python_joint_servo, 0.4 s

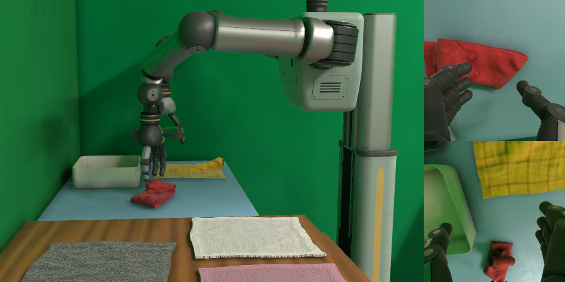R joints 116 47 -128 107 -67 11 -29, 513 -290 150, 0 1 -100, -100 7 0, 125, tips 0 -72 145, 23 70 147, 0 70 147, -23 70 147. L joints 96 9 -111 83 -71 8 59, 548 22 91, 0 1 -100, 26 97 1, 65, tips 0 42 145, 23 -40 147, 0 -40 146, -23 -40 146. Torso joints 720. Base. Camera 502 1581 425, -9 -98 -15, -100 9 0
right.servo_j([2.029, 0.813, -2.236, 1.870, -1.165, 0.199, -0.505])
right.gripper.move(0.125)
right.move_thumb(0.000, -0.072, 0.145)
right.move_index(0.023, 0.070, 0.147)
right.move_middle(0.000, 0.070, 0.147)
right.move_ring(-0.023, 0.070, 0.147)
left.servo_j([1.680, 0.157, -1.945, 1.449, -1.232, 0.143, 1.038])
left.gripper.move(0.065)
left.move_thumb(0.000, 0.042, 0.145)
left.move_index(0.023, -0.040, 0.147)
left.move_middle(0.000, -0.040, 0.146)
left.move_ring(-0.023, -0.040, 0.146)
torso.move(0.720)
base.move(0.000, 0.000, 0.000)

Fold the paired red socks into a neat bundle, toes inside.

right.servo_j([2.029, 0.814, -2.237, 1.870, -1.165, 0.199, -0.506])
right.gripper.move(0.124)
left.servo_j([1.690, 0.214, -1.952, 1.465, -1.233, 0.146, 0.994])
left.move_index(0.023, -0.041, 0.146)
left.move_ring(-0.023, -0.041, 0.146)
